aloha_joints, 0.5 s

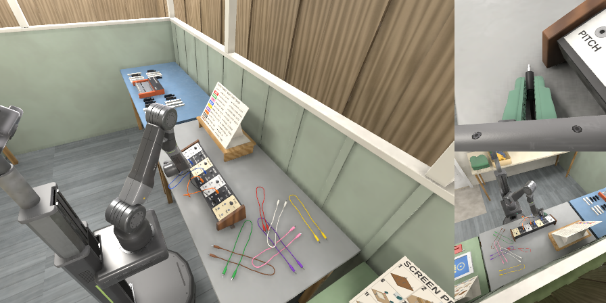R joints -36 52 107 134 41 18, 382 417 15, 29 79 -54, 94 -35 0, 10. Torso joints 461. Base. Camera 164 -660 1012, 37 66 -65, 88 -47 2
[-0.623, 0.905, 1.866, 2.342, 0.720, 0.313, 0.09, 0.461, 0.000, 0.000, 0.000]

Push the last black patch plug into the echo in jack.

[-0.604, 0.753, 1.907, 2.181, 0.704, 0.316, 0.00, 0.461, 0.000, 0.000, 0.000]
